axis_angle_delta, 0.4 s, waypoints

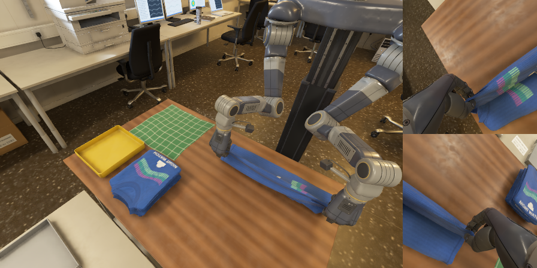R 446 -180 875, -55 0 -84, 84 1 -55, 0, tips 16 42 122, 21 57 125, 4 56 124, -13 52 122, -27 54 109. L 446 238 875, -55 -1 -84, -84 0 55, 0, tips 16 -41 123, 21 -57 125, 5 -56 125, -12 -52 122, -27 -54 110. Base. Camera 977 95 1514, -58 -46 -68, -63 78 1

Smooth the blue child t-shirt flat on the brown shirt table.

right position: 2.0 0.0 -0.6; rotation: -0.13 0.99 0.04 0.5; thumb: 0.0 1.0 -0.4; index: 0.0 -0.9 -0.3; middle: 0.0 -0.2 -0.1; ring: 0.0 0.0 0.0; little: 0.0 0.0 0.0
left position: 2.0 0.0 -0.6; rotation: 0.81 0.58 0.01 0.4; gripper: 0.1; thumb: 0.1 -1.1 -0.5; index: -0.1 0.9 -0.3; middle: 0.0 0.3 -0.1; ring: 0.0 0.0 0.0; little: 0.0 0.0 0.0
base: 0.0 0.0 0.0
